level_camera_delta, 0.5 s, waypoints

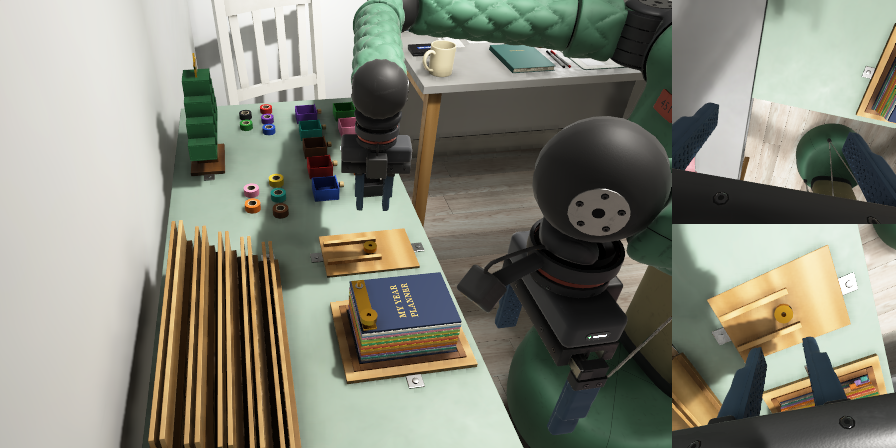R 69 570 779, 0 100 -1, 100 0 -1, 33. L 189 427 328, 0 100 0, -16 0 99, 110. Camera 684, 1 62 78, 100 -1 0

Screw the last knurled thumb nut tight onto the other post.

R501593505501496500500 L499500500
